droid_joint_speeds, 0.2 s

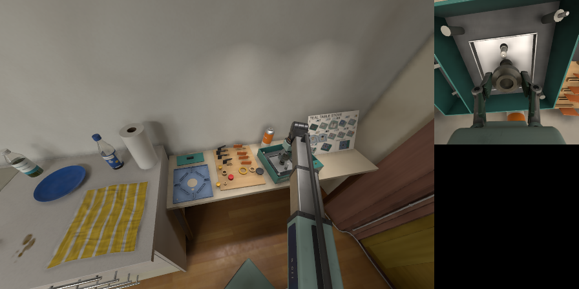R joints -29 92 163 163 0 -92 -30, 735 386 88, 0 0 -100, -86 51 0, 54. Torso joints 596. Base. Camera 10 231 789, 48 53 -70, 74 -67 0

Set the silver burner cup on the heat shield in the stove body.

[-0.01, -0.01, 0.002, 0.002, -0.03, 0.00, 0.01, 0.54, 0.000, 0.000, 0.000, 0.00]
